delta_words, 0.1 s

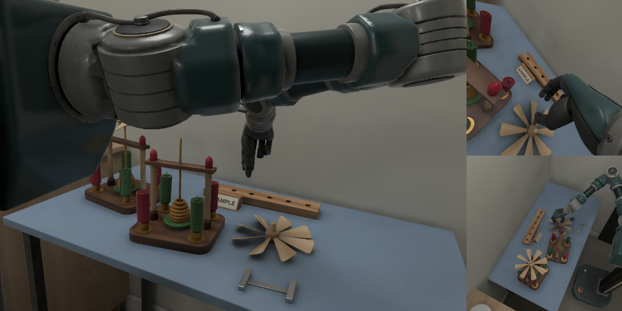R 53 267 810, 0 100 0, 3 0 100, 32, tips 15 23 124, 24 71 125, 7 70 125, -10 40 66, -22 39 60. Base. Camera 1248, 2 28 96, 100 -6 0

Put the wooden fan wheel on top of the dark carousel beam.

R right 40 down 40 near 17 cw 7 close 1t500500500i500500500m500500500r500500500l500500499 B500500500
